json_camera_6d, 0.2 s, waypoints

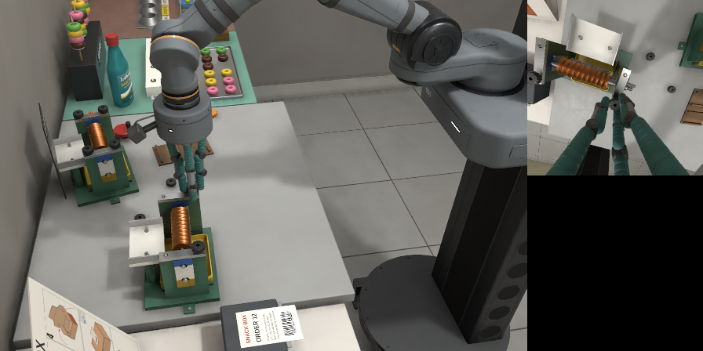R -140 23 1037, 0 77 64, -95 -20 25, 22. Base. Camera 821, 0 -77 -64
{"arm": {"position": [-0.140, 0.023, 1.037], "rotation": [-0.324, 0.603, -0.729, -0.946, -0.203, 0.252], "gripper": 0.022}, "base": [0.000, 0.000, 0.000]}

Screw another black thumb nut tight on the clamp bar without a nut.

{"arm": {"position": [-0.140, 0.023, 1.037], "rotation": [-0.748, 0.423, -0.511, -0.663, -0.474, 0.579], "gripper": 0.018}, "base": [0.000, 0.000, 0.000]}
